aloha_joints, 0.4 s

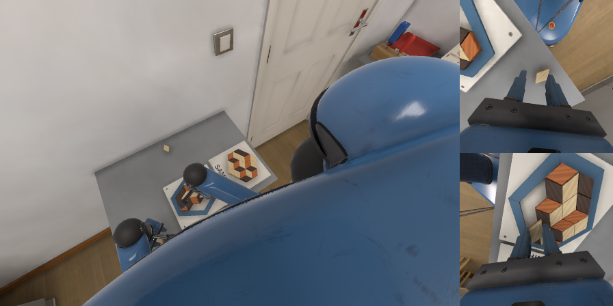R joints -35 -11 123 0 -111 96, 306 -59 62, 0 0 -100, 88 48 0, 26. L joints -14 -26 133 0 -106 51, 263 169 55, 0 0 -100, -60 80 0, 40. Torso joints 702. Base. Camera 82 -36 809, 38 -26 -89, -57 -82 0
[-0.244, -0.454, 2.313, 0.004, -1.859, 0.891, 0.43, -0.609, -0.197, 2.142, -0.003, -1.944, 1.683, 0.28, 0.702, 0.000, 0.000, 0.000]

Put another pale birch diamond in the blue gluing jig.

[-0.159, -0.477, 2.309, 0.003, -1.832, 0.867, 0.43, -0.684, -0.224, 2.157, 0.005, -1.934, 1.773, 0.24, 0.702, 0.000, 0.000, 0.000]
